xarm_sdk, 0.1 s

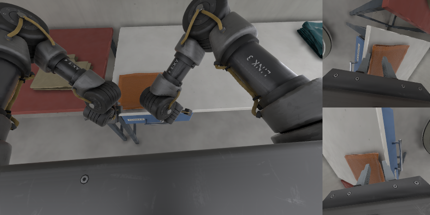R 428 -51 862, 54 -2 -84, -84 2 -54, 34. L 435 185 862, 53 -1 -84, 84 -2 53, 34. Base. Camera 114 -5 1440, 47 -4 -88, -7 -100 0
right.set_servo_cartesian([428.0, -50.6, 862.0, -147.4, -0.2, -91.5])
right.set_gripper_position(262)
left.set_servo_cartesian([434.8, 185.0, 862.0, 147.7, 0.1, 88.7])
left.set_gripper_position(263)
base.move(0.0, 0.0, 0.0)

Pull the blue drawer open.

right.set_servo_cartesian([427.7, -53.5, 885.3, -151.5, 0.0, -91.5])
left.set_servo_cartesian([433.9, 187.2, 884.3, 151.7, -0.1, 88.7])
base.move(0.1, 0.0, 0.0)
